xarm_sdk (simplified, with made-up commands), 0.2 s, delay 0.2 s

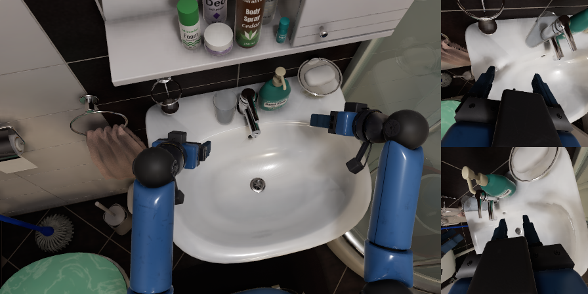R 588 -284 134, 53 32 -78, -7 -90 -42, 36. L 603 42 113, 47 -29 -84, -36 -92 12, 82. Camera 281 34 916, 35 -8 -93, -21 -98 0
right.set_servo_cartesian([588.5, -283.8, 133.5, -151.8, -27.1, -18.5])
right.set_gripper_position(322)
left.set_servo_cartesian([602.9, 41.5, 112.9, 172.0, -32.5, -17.2])
left.set_gripper_position(741)

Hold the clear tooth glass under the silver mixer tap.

right.set_servo_cartesian([593.7, -280.9, 136.8, -147.9, -29.7, -21.8])
left.set_servo_cartesian([629.2, 11.3, 117.1, 171.4, -46.7, -25.0])
